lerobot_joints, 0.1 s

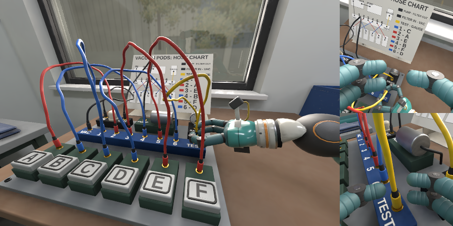R joints 22 39 -26 109 -103 33 -121, 481 -66 72, 50 81 -30, 83 -55 -9, 23, tips 0 -21 130, 12 20 131, -12 20 131. L joints 142 25 -85 88 -95 91 12, 457 -107 437, 76 10 -65, 15 -99 3, 22, tips 0 20 129, 12 -19 130, -12 -19 130. Torso joints 481. Base. Head 0 23. Camera 201 0 251, 92 0 -39, 0 -100 0
{"right_j1.pos": 22.4, "right_j2.pos": 39.4, "right_j3.pos": -25.9, "right_j4.pos": 108.9, "right_j5.pos": -102.9, "right_j6.pos": 33.5, "right_j7.pos": -121.2, "right_grip.pos": 18, "right_thumb_x.pos": 0.0, "right_thumb_y.pos": -20.7, "right_thumb_z.pos": 129.9, "right_index_x.pos": 11.5, "right_index_y.pos": 19.6, "right_index_z.pos": 131.0, "right_middle_x.pos": -11.5, "right_middle_y.pos": 19.6, "right_middle_z.pos": 130.6, "left_j1.pos": 142.1, "left_j2.pos": 24.6, "left_j3.pos": -84.8, "left_j4.pos": 88.5, "left_j5.pos": -95.2, "left_j6.pos": 90.7, "left_j7.pos": 12.2, "left_grip.pos": 18, "left_thumb_x.pos": 0.0, "left_thumb_y.pos": 20.2, "left_thumb_z.pos": 129.3, "left_index_x.pos": 11.5, "left_index_y.pos": -19.1, "left_index_z.pos": 130.4, "left_middle_x.pos": -11.5, "left_middle_y.pos": -19.2, "left_middle_z.pos": 130.5, "t1.pos": 480.6, "forward.pos": 0.0, "left.pos": 0.0, "turn_left.pos": 0.0, "pan.pos": 0.0, "tilt.pos": 23.1}

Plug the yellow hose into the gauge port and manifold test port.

{"right_j1.pos": 22.4, "right_j2.pos": 39.3, "right_j3.pos": -26.0, "right_j4.pos": 108.8, "right_j5.pos": -102.8, "right_j6.pos": 33.5, "right_j7.pos": -121.3, "right_grip.pos": 17, "right_thumb_x.pos": 0.0, "right_thumb_y.pos": -20.3, "right_thumb_z.pos": 129.9, "right_index_x.pos": 11.5, "right_index_y.pos": 19.1, "right_index_z.pos": 130.9, "right_middle_x.pos": -11.5, "right_middle_y.pos": 18.6, "right_middle_z.pos": 130.7, "left_j1.pos": 142.0, "left_j2.pos": 24.6, "left_j3.pos": -84.9, "left_j4.pos": 88.5, "left_j5.pos": -95.2, "left_j6.pos": 90.7, "left_j7.pos": 12.2, "left_grip.pos": 18, "left_thumb_x.pos": 0.0, "left_thumb_y.pos": 20.1, "left_thumb_z.pos": 129.3, "left_index_x.pos": 11.5, "left_index_y.pos": -19.3, "left_index_z.pos": 130.3, "left_middle_x.pos": -11.5, "left_middle_y.pos": -19.1, "left_middle_z.pos": 130.6, "t1.pos": 480.6, "forward.pos": 0.0, "left.pos": 0.0, "turn_left.pos": 0.0, "pan.pos": 0.0, "tilt.pos": 23.1}
